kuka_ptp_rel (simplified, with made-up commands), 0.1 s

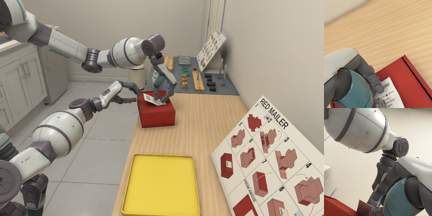R joints 56 22 -84 110 119 52 -85, 587 237 985, 76 49 -43, 36 25 90, 13, tips 22 41 153, 30 75 155, 6 75 154. L joints 56 39 -31 99 42 -101 46, 703 280 965, -33 -11 -94, -90 -25 35, 12, tips 21 -43 153, 30 -74 155, 6 -76 155. Torso joints 524. Base. Camera 796 -752 1460, -7 88 -47, 100 9 3

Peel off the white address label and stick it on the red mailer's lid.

R: PTP_REL {A1 1.26, A2 3.27, A3 0.31, A4 2.13, A5 1.71, A6 -2.24, A7 0.65}
R: GRIP(13.2)
L: PTP_REL {A1 -0.05, A2 0.03, A3 0.03, A4 0.01, A5 0.02, A6 0.04, A7 -0.02}
L: GRIP(29.5)
L: SET_middle({middle_x -0.1, middle_y 1.7, middle_z 0.4})
